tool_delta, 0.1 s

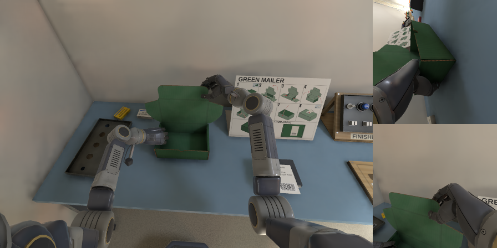R 70 427 545, -68 65 34, 5 -42 91, 24, tips 15 27 124, 21 66 126, 4 67 126, -12 67 122, -27 69 109. L -133 682 491, 2 79 61, -100 0 4, 3, tips 16 -42 123, 22 -60 124, 4 -60 125, -13 -61 121, -28 -60 109. Base. Camera 1503, 0 76 66, 100 0 0

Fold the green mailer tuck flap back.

R503500506499501500491t500503500i500494500m500494500r500495500l500495500 L505500505500500500497t506465479i498518492m501514493r500504498l500502500
